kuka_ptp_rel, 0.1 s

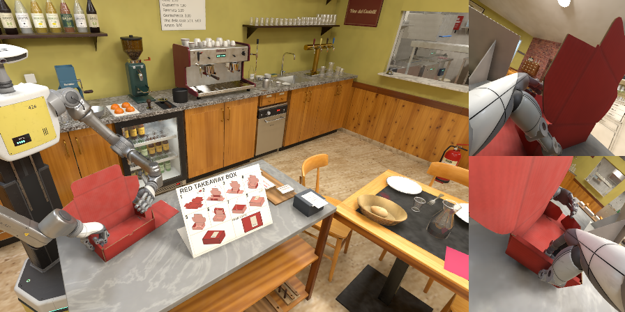R joints 83 48 -128 89 2 14 73, 604 -139 844, 0 -3 -100, 20 98 -3, 16, tips 16 35 135, 25 66 135, 7 67 135, -10 43 68. L joints 17 28 -19 83 123 -49 -31, 592 84 881, -16 -95 -28, -86 27 -42, 104, tips 8 14 131, 25 -116 133, 7 -117 133, -12 -117 129. Torso joints 794. Base. Camera 1434 -615 1723, -36 79 -49, 90 43 3

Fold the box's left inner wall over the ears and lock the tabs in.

R: PTP_REL {A1 0.15, A2 0.13, A3 0.06, A4 0.20, A5 -0.07, A6 -0.21, A7 0.00}
R: GRIP(16.9)
R: SET_ring({ring_x -0.8, ring_y -0.7, ring_z 1.1})
L: SET_thumb({thumb_x -0.2, thumb_y 1.9, thumb_z -0.8})
L: SET_index({index_x 0.0, index_y -1.7, index_z -1.2})
L: SET_middle({middle_x 0.0, middle_y -1.7, middle_z -1.3})
L: SET_ring({ring_x 0.0, ring_y -2.1, ring_z -1.6})
